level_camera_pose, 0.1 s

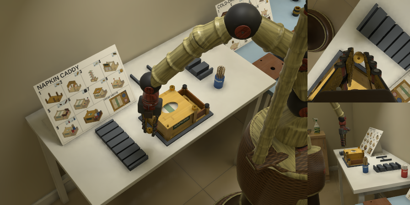R -14 1312 1007, -2 100 0, -99 -2 16, 23. Base. Camera 1447, 0 75 66, 100 0 0
R497828502498600500401498516023 B500500500

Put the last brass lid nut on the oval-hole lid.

R505824506499600500401499483013
